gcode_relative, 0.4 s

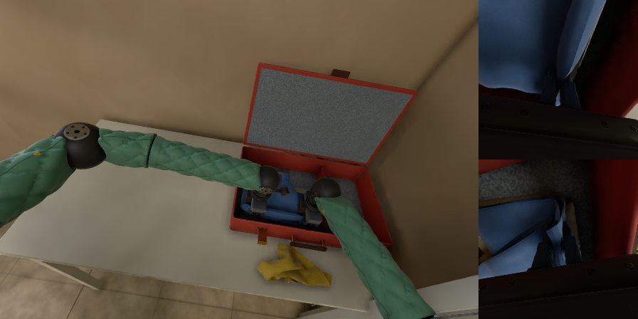R 796 -517 52, 2 0 -100, -98 -18 -2, 17. L 767 -332 53, 1 0 -100, -98 -19 -2, 8. Base. Camera 357 -304 799, 64 10 -76, 30 -95 12

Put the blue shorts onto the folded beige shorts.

T1 G91 G1 X-0.3 Y0.0 Z8.6 A0.0 B0.0 C0.5 S49.7
T2 G91 G1 X-1.5 Y0.8 Z6.9 A0.0 B0.1 C-0.1 S50.2
